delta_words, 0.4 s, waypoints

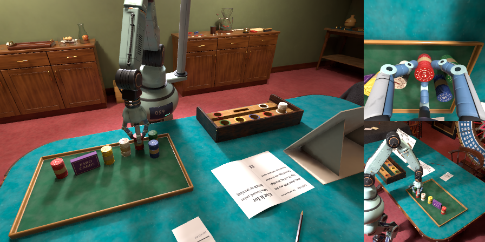R -191 496 705, 0 100 0, 98 0 -20, 33, tips 0 -24 146, 20 12 146, -22 13 146. Base. Camera 558, -1 51 86, 100 2 0

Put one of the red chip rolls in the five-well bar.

R right 3 up 46 close 15t500517493i480488489m520488489 B500500500
